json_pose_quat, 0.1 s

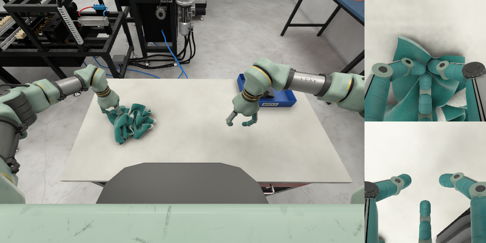R 448 -227 964, 0 0 -100, -100 0 0, 46, tips 0 -31 146, 27 16 146, -26 15 146. L 564 338 854, 0 0 -100, 99 -12 0, 5, tips 0 13 141, 8 -4 139, -8 -5 139. Base. Head 0 57. Camera 97 0 1506, 54 0 -84, 0 -100 0
{"right": {"position": [0.448, -0.227, 0.964], "rotation": [0.000, -0.709, 0.706, -0.002], "gripper": 0.046, "thumb": [0.000, -0.031, 0.146], "index": [0.027, 0.016, 0.146], "middle": [-0.026, 0.015, 0.146]}, "left": {"position": [0.564, 0.338, 0.854], "rotation": [0.002, 0.748, 0.664, -0.001], "gripper": 0.005, "thumb": [0.000, 0.013, 0.141], "index": [0.008, -0.004, 0.139], "middle": [-0.008, -0.005, 0.139]}, "base": [0.000, 0.000, 0.000], "head": [0.000, 1.000]}

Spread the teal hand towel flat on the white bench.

{"right": {"thumb": [0.000, -0.030, 0.146], "middle": [-0.027, 0.015, 0.146]}, "left": {"position": [0.564, 0.338, 0.852], "rotation": [0.002, 0.748, 0.664, 0.000], "gripper": 0.009, "thumb": [0.000, 0.015, 0.144], "index": [0.011, -0.006, 0.143], "middle": [-0.011, -0.006, 0.143]}}
